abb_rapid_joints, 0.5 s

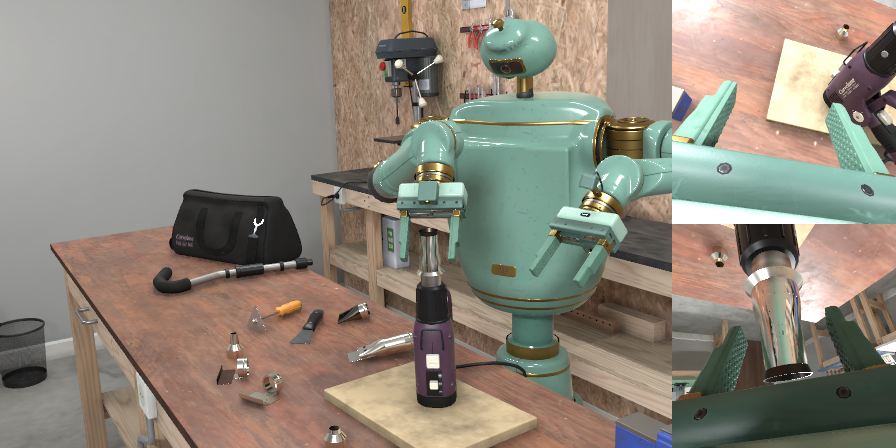R joints 80 -10 -55 61 70 -103 68, 608 102 291, 53 22 -82, -36 93 2, 70. L joints 89 76 -90 130 64 -59 -111, 495 279 254, 74 -21 -64, -27 -96 0, 80. Torso joints 428. Base. Camera 1642 776 613, -75 -63 -21, -63 77 -5
T_ROB_R: MoveAbsJ [80.3,-9.9,-54.7,61.4,69.7,-103.3,68.0], vmax, fine, tool0;
T_ROB_R: g_MoveTo 70.2;
T_ROB_L: MoveAbsJ [89.2,75.8,-90.0,129.5,64.4,-59.1,-111.5], vmax, fine, tool0;
T_ROB_L: g_MoveTo 79.7;
Set_torso [428.3];
Set_base [0.0,0.0,0.0];

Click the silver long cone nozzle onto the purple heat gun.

T_ROB_R: MoveAbsJ [81.1,-6.1,-52.1,76.2,80.4,-120.2,81.6], vmax, fine, tool0;
Set_base [0.0,0.2,0.0];
